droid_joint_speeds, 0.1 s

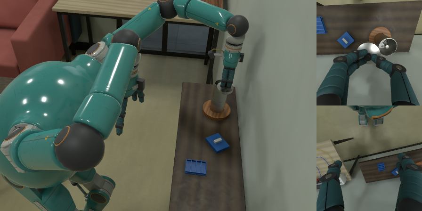R joints 151 54 -69 113 134 -98 8, 303 -31 296, 0 0 -100, 0 100 0, 126, tips 0 -75 146, 12 74 147, -12 74 147. L joints 147 81 -110 84 -64 92 124, 546 337 207, 0 0 -100, -10 99 -1, 7, tips 0 12 144, 12 -12 146, -12 -12 146. Torso joints 378. Base. Camera 582 -670 950, -21 71 -67, 95 31 3

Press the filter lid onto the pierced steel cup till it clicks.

[0.00, 0.00, 0.00, 0.00, 0.00, 0.00, 0.00, 0.00, 0.000, 0.000, 0.000, 0.000, 0.000, 0.000, 0.000, 0.000, 0.000, 0.02, 0.29, 0.02, -0.03, -0.12, 0.15, -0.26, 1.00, 0.000, 0.000, 0.000, 0.000, 0.000, 0.000, 0.000, 0.000, 0.000, 0.000, 0.000, 0.000, 0.00]
